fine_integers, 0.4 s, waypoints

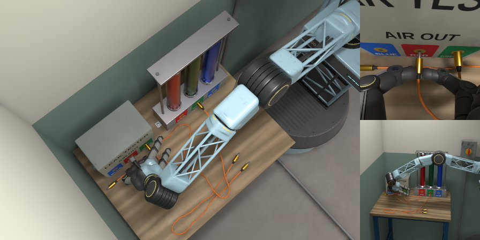R 956 -160 50, -2 -61 -79, -100 3 0, 7, tips 0 -17 159, 30 126 156, 0 13 160, -30 125 157. Base. Camera 993 134 1448, -19 -22 -96, -76 65 0
95598,-15951,4993,18165,-18661,6092,671,0,-1749,15897,3034,12626,15555,0,1252,15980,-3034,12469,15703,0,0,0

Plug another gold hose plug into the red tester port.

95519,-16771,5018,18161,-18664,6095,0,0,622,14187,3034,12647,15553,0,-2094,13346,-3034,12662,15580,-2,0,8
